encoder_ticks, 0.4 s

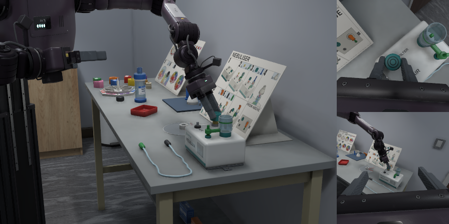R joints 10 91 -31 111 3 55 -123, 465 -217 1157, 24 97 -7, 94 -22 26, 110. L joints 84 55 -105 100 -48 -28 -50, 579 255 927, 50 3 -86, 5 -100 0, 35. Torso joints 795. Base. Camera 1159 -995 1312, -50 82 -27, 86 51 -1
2159,3081,1700,3310,2086,2672,652,110,3003,2671,857,3187,1496,1727,1483,35,795,0,0,2048

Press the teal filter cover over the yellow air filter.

2160,3082,1700,3310,2087,2672,653,110,2999,2660,826,3172,1534,1725,1477,27,795,0,0,2048
